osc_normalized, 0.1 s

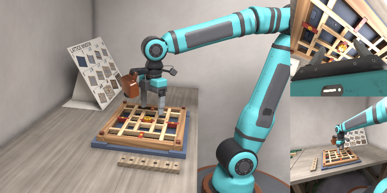R 428 89 880, -2 2 -100, -66 75 2, 90. Camera 398 1089 1264, 5 -95 -32, -100 -7 4

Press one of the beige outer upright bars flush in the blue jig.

[-0.022, -0.029, -0.003, 0.004, 0.005, -0.209, -0.64]
